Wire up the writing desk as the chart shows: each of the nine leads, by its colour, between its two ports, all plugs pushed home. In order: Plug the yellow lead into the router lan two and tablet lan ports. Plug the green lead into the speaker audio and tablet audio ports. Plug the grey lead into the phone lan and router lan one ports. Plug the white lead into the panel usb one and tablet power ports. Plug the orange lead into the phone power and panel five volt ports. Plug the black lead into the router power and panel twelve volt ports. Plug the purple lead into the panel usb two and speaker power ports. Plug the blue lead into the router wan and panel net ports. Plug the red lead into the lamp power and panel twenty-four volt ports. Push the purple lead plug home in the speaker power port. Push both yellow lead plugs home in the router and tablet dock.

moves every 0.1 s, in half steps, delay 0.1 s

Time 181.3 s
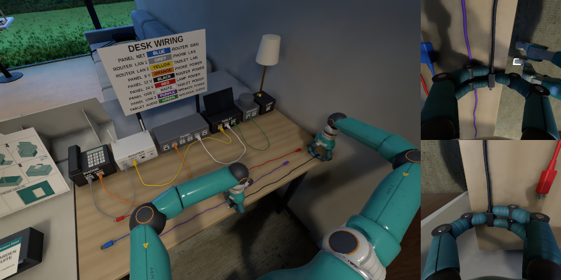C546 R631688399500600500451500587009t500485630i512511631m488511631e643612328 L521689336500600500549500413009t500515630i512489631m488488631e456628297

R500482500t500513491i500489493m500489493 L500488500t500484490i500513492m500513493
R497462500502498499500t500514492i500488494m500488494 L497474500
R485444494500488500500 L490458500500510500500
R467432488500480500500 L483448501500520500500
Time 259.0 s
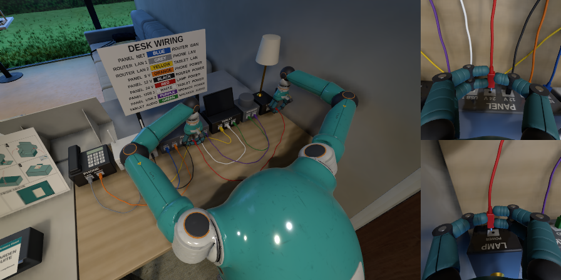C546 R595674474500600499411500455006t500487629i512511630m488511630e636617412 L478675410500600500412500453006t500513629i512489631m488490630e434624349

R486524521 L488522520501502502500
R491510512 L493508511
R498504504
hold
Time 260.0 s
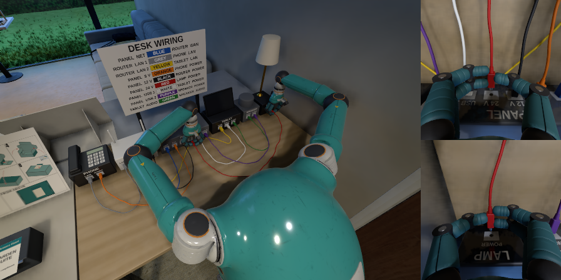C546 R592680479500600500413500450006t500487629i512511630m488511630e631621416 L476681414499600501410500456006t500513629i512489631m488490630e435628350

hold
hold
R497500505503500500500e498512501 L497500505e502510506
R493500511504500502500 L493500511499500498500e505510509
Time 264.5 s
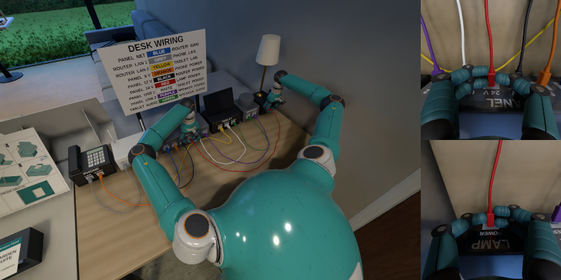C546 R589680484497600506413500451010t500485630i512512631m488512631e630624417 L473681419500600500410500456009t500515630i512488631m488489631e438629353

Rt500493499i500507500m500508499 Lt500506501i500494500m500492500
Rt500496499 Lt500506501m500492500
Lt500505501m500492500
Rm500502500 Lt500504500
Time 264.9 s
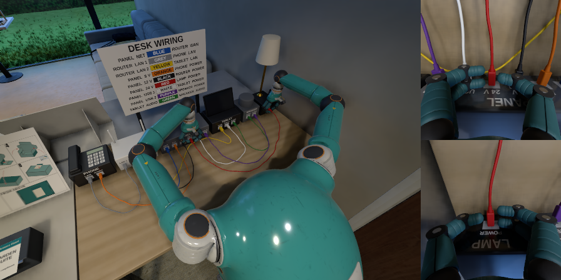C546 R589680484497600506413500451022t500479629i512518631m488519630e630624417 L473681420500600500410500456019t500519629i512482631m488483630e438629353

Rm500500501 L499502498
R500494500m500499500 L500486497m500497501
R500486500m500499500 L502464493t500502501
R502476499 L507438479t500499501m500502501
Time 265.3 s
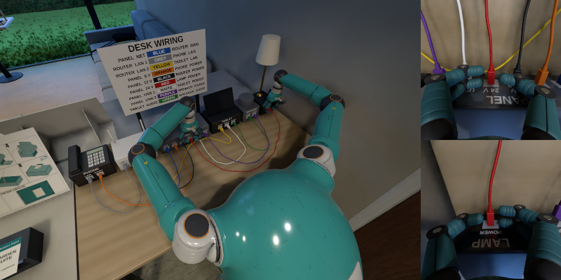C546 R589679484497600506413500451023t500479629i512519631m488520631e630623417 L473679419499600500410500455025t500522629i512482631m488478630e438628353

R503470495 L505428461t500497500m500503500e481462482
R504464492 L486440437e458464459
R503460488 L467458416499498498500m500502500
R494458482497500500500 L456470408
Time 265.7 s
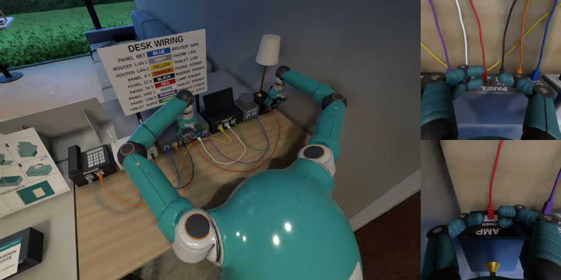C546 R590672483497600506413500451023t500479629i512519631m488519631e630621416 L472665409499600501411500455021t500520630i512482631m488481631e433621348

R480466475496500498500 L450478404m500501500
R466480473496500498500 L450478404
R457494471 L450478404498498501500
R451500470496500498500 L450478404
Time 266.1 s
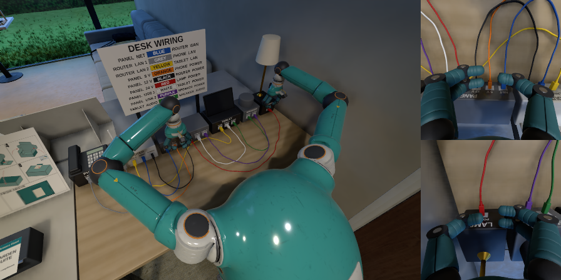C546 R585666478498600504413500451023t500479629i512519631m488519631e630619416 L461660388500600501411500455021t500519629i512482631m488482631e419619331

R452500471 L450478404497498500500e461482401
R455500475497500500500 L452478406e467476393
R460500475497500500500e487494505 L452478406499498498500
R464502480e485498510 L450478404
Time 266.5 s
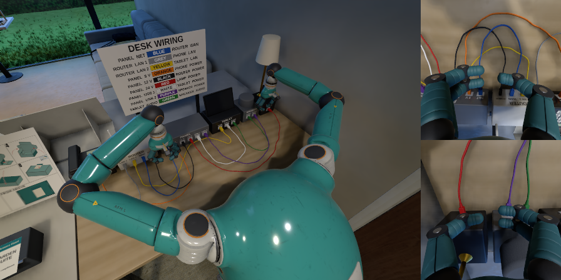C546 R575666472499600502413500451023t500479629i512519631m488519631e628620418 L450655367500600501412500453020t500519629i512482631m488482631e411615309

R466504486497500500500e481506512 L450478404
R473510491e483506511 L455478413
R476512496499500498500e483506508 L461484424e510490406
R480506498 L469486441498498501500
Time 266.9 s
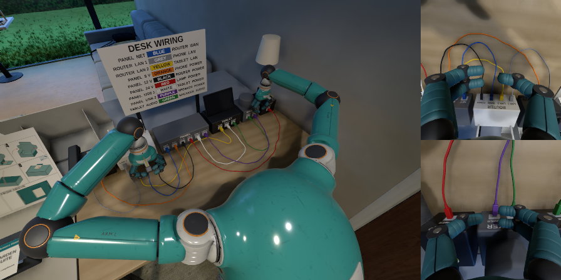C546 R568668469500600500413500451023t500479629i512519631m488519631e624620420 L440650348500600501412500453020t500519629i512482631m488482631e409610284

R486504498 L475488456
R493502501 L486492475
hold
hold
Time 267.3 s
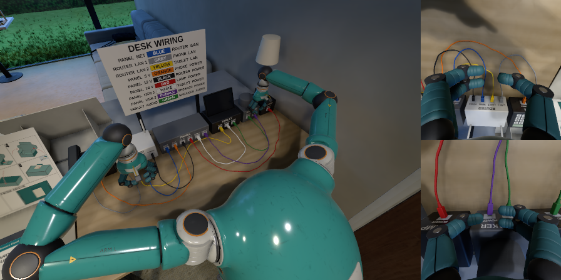C546 R566669468500600500413500451023t500479629i512519631m488519631e622621421 L436648339500600500412500452020t500519629i512482631m488482631e412608271

hold
R501516502507502505500
R500534503515506509500
R500544503516506508500
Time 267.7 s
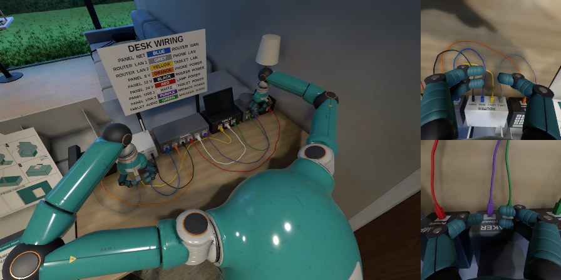C546 R566671469498600504412500452023t500479629i512519631m488519631e623621420 L436648340500600500412500452020t500519629i512482631m488482631e412608271

R498544501513506507500
R500536500509504505500 L500500500
R500526500
R500514500
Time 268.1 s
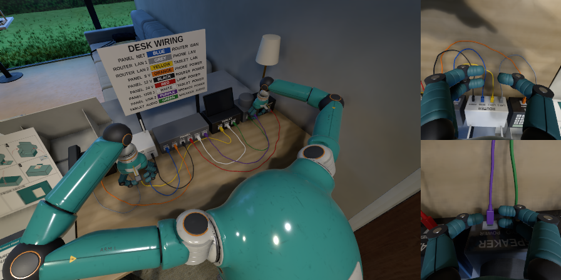C546 R565679469494599513411500455023t500479629i512519631m488519630e629623418 L436648340500600500412500452020t500519629i512482631m488482631e412608271

hold
hold
R500504500495498507500
R500502500491498515500m500501502
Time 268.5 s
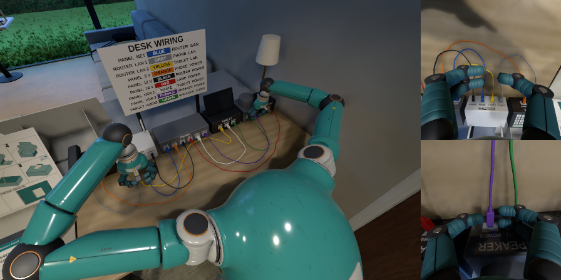C546 R565680469492599513411499455022t500479629i512519631m488518629e629623417 L436648340500600500412500452020t500519629i512482631m488482631e412608271

R500504500490498516500m500502502
R500504500493498513500
hold
hold
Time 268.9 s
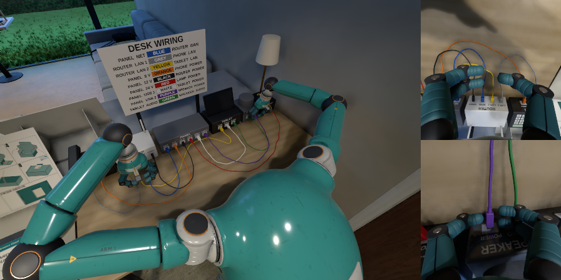C546 R565681469482598506412486454023t500479629i512519631m488519631e631623416 L436648340500600500412500452020t500519629i512482631m488482631e412608271

hold
Rt500505500i500495500m500495500
hold
Ri500495500m500495500
Rt500503501i500495500m500494500
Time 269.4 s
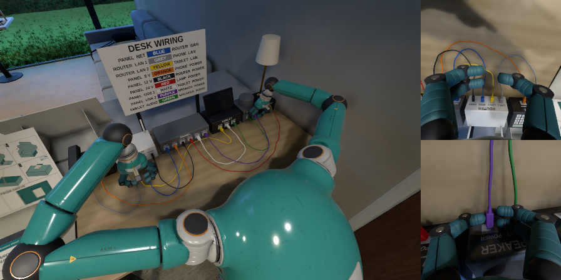C546 R565681469482598506412487454015t500483629i512516631m488515631e631623416 L436648340500600500412500452020t500519629i512482631m488482631e412608271

Rt500503501i500495500m500495500
Rt500498500i500495500m500494499
Ri500495500m500497500
R501502502i500495500m500500499
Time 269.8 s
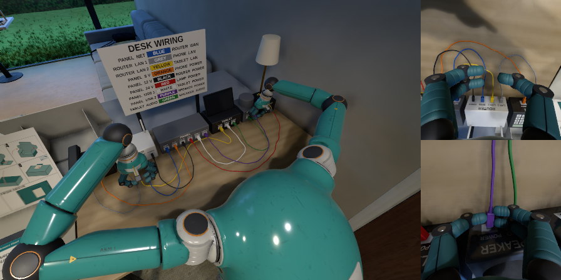C546 R565681469482598506412487454009t500484630i512511631m488511631e631623416 L436648340500600500412500452020t500519629i512482631m488482631e412608271

Ri500495500
Rt500504499i500498499m500497499
Rt500509496i500496496m500493497
Rt500511495i500494495m500491496
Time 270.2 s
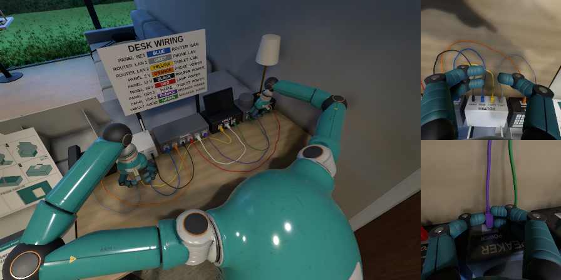C546 R565681469482598506412487454008t500483629i512507631m488510630e631623416 L436648340500600500412500452020t500519629i512482631m488482631e412608271

Rt500510494i500493495m500491495
hold
R500500500496496495500t500511494i500492495m500490495
R501498502491492489500i500492496
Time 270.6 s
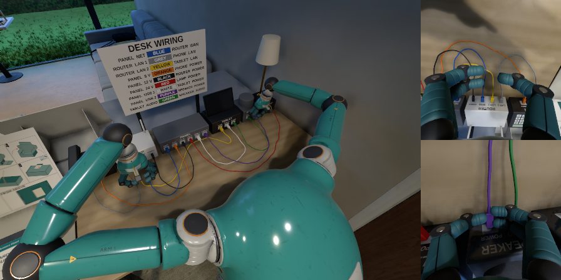C546 R565681469482598506412487454006t500485629i512507630m488510630e631623416 L436648340500600500412500452020t500519629i512482631m488482631e412608271

R501496502489488483500
R501496502490488480500
R501496502492490483500t500512493i500490495m500489495
Rt500514492i500489494m500488494
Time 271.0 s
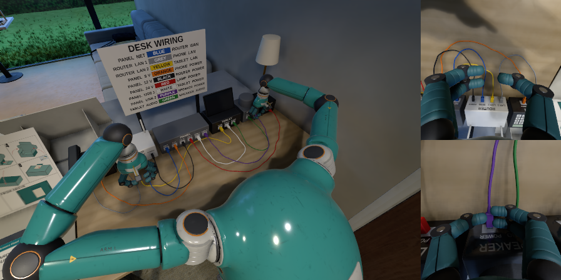C546 R566680469494600497415494447006t500485629i512507630m488509630e625625420 L436648340500600500412500452020t500519629i512482631m488482631e412608271

Rt500514491i500489493m500488493
R500500500500500500500
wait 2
R498500501493504501500
R497498502487506500500
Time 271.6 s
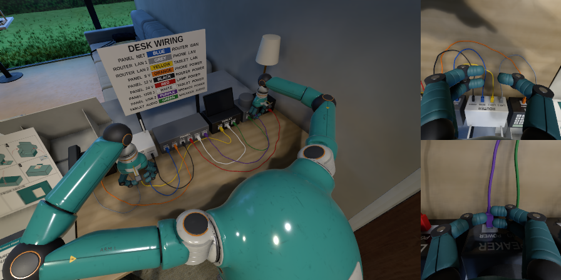C546 R566680469496600497416495446006t500485630i512507631m488509631e623625421 L436648340500600500412500452020t500519629i512482631m488482631e412608271

R495498507490504500500
R494500512t500515490m500487493
R492500516
R491500517
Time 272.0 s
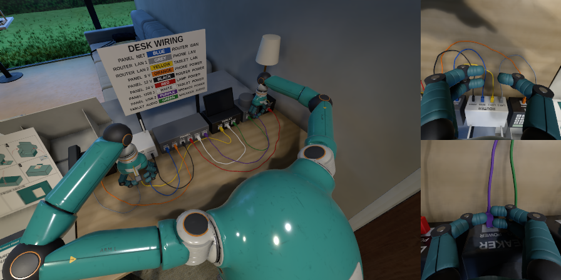C546 R566679469496599490414491449006t500485630i512507631m488509631e620626422 L436648339500600500412500452020t500519629i512482631m488482631e412608271

R491502515
R494500512
R498500504
R502502499e511490494
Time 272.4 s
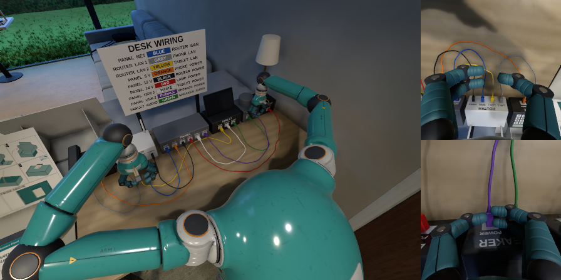C546 R565679470496599490414491449006t500485630i512507631m488509631e619627423 L436648339499600500412500452020t500519629i512482631m488482631e412608271

hold
R498500504
Rt500514491i500490493m500488493
Rt500515490i500488492m500487492
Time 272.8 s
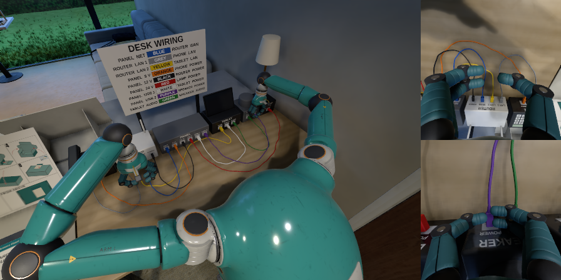C546 R565679470496599490414491449006t500485630i512507631m488509631e619625422 L436648340500600500412500452020t500519629i512482631m488482631e412608271

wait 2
Rt500508495i500494496m500493496
Rt500501500i500499500m500499500
Rt500498500i500502500m500501500
Rt500497500i500503500m500503500
Rt500496500i500505500m500504500
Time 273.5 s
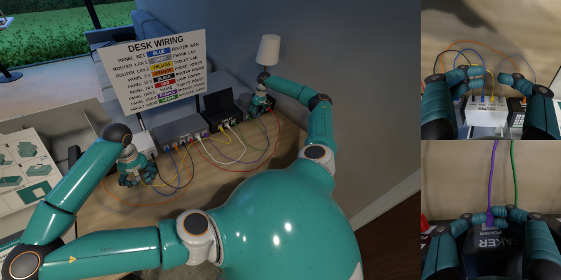C546 R565679470496599490414491449008t500484630i512508631m488511631e619625422 L436648339500600500412500452020t500519629i512482631m488482631e412608271

Rt500493500i500511500m500509499
Rt500496500i500512500m500509500
Rt500499499i500508499m500509499
Ri500503500m500506500
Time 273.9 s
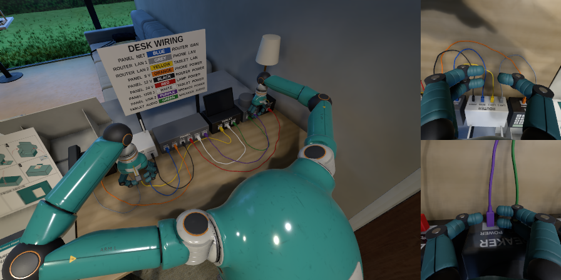C546 R565680470496599490414491449022t500478630i512518631m488518631e619625423 L436648340500600500412500452020t500519629i512482631m488482631e412608271

Rt500502500i500499500
R498492501t500501500
R497480500
R495466494502502499500
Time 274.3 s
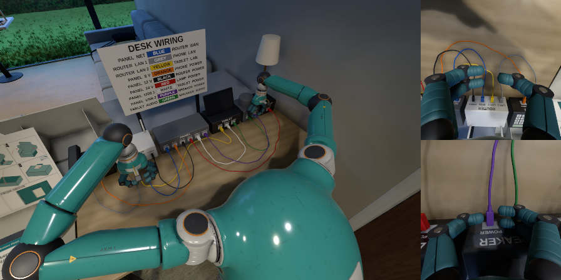C546 R565678470496599490415491449023t500480629i512519631m488521630e619625423 L436648340500600500412500452020t500519629i512482631m488482631e412608271

R493456485506502498500m500499500
R484452477508502497500m500498500
R474458470509504495500m500497500
R469468471509504495500
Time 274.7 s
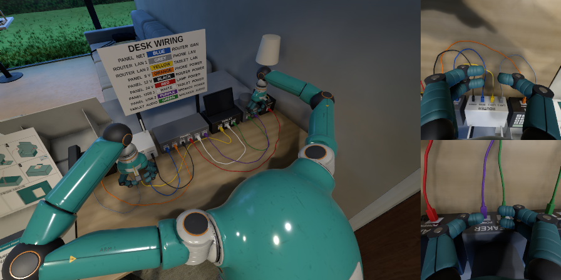C546 R562669467497600495414495450022t500480629i512518631m488521630e620622422 L436648340500600500412500452020t500519629i512482631m488482631e412608271

R475474474506504495500
R482482481505502496500
hold
hold
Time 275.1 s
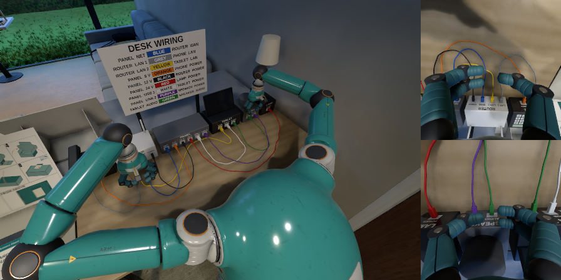C546 R558664462500600500412500452022t500480629i512518631m488519630e619620422 L436648340500600500412500452020t500519629i512482631m488482631e412608271

hold
R496496485t500491500i500509500m500509500 Lt500509500i500492499m500492500
R491490469t500485504i500518506m500517506 Lt500516503i500483504m500483504
R487484451t500482509i500521512m500521512 Lt500518509i500481510m500481510
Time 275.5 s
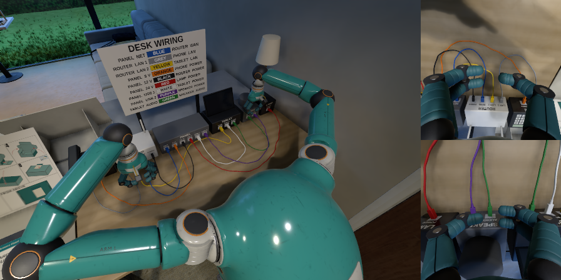C546 R557664460500600500412500452029t500476630i512522631m488522631e619620422 L436648340500600500412500452027t500523630i512479631m488479631e412608271

R485480438t500484511i500516511 Lt500515511
R481476424 Li500492507m500492507
R479472415e505480493 Li500496503m500496503
R479470412 Lm500497502
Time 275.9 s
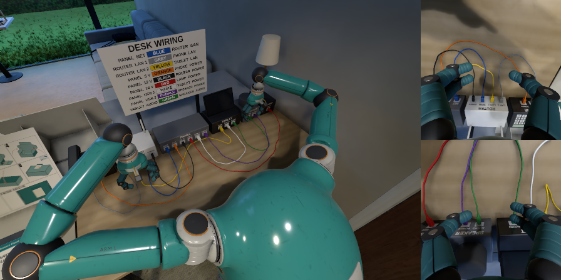C546 R553659445500600501412501452066t500458641i512541642m488541642e621618421 L436648340500600500412500452063t500541640i512461641m488461641e412608271

R479472412
R478472413
R477472416
R481474424 Lt500501500
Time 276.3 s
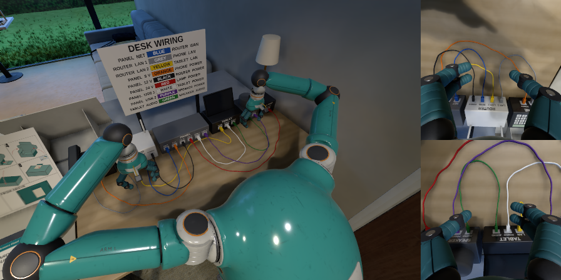C546 R549653426500600501412501452067t500457641i512541643m488541642e621614420 L436648340500600500412500452065t500541641i512459642m488459642e412608271

R484478434
R486484447
R490488462
R494494479
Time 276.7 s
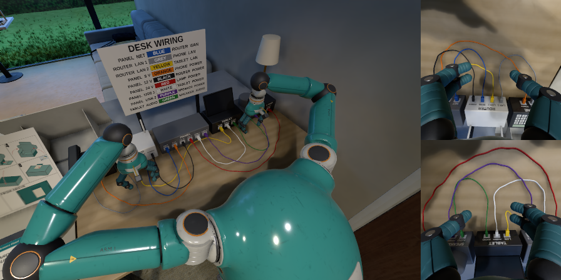C546 R546649413500600501412501452067t500458641i512541643m488541642e617612421 L436648340500600500412500452066t500542641i512459642m488459642e412608271

hold
R500500500
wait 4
L499500498
hold
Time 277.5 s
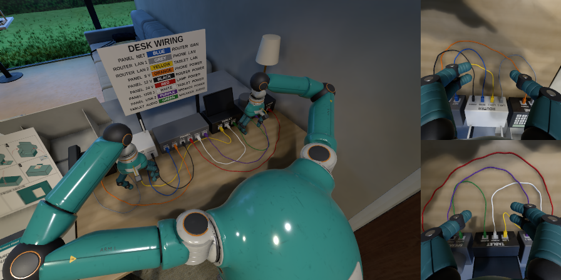C546 R545648411500600500412500452067t500458641i512541643m488541642e616611421 L436648340500600500412500452066t500542641i512459642m488459642e412608271

hold
hold
R489504509t500505495i500491489m500491489 L493506513t500495495i500508489m500509489
R476510519t500512489i500488488m500488488 L482512529500502500500t500489488i500512488m500513488
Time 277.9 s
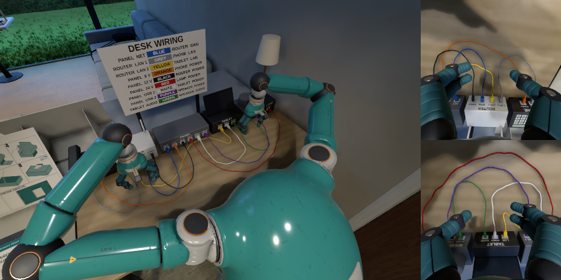C546 R545648411500600500412500452066t500458641i512541643m488541642e616611421 L436648340500600500412500452066t500542641i512460642m488459642e412608271

R465516530500498500500t500512489i500489490m500489490e470504511 L470518546t500489489i500511490m500512490
R456522537500496500500i500490496m500490496 L460524559500504500500t500492492i500510496m500510496
R446524548500496500500t500503497i500491499m500494499 L453528570i500506499
R438528554500496500500t500502499i500494499m500495499 L448530576500504500500t500498499i500505500m500506499
